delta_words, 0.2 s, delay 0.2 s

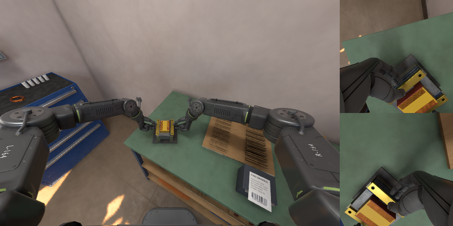R 34 529 409, -88 47 0, 47 88 0, 14, tips 13 26 105, 20 53 106, 5 53 105, -8 34 56, -18 33 50. L -92 529 410, 88 48 0, 48 -88 0, 13, tips 13 -27 105, 19 -52 105, 6 -53 105, -9 -34 53, -18 -33 49. Base. Head 0 46. Camera 1466, 0 72 69, 100 0 0

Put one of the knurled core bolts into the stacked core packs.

R left 7 near 1 tipaway 0 open 1t500499500m500500501l501500499 L right 8 away 1 tipaway 0 close 1t500500500i500500500m500500500r500500502l501500501 B500500500 E501500
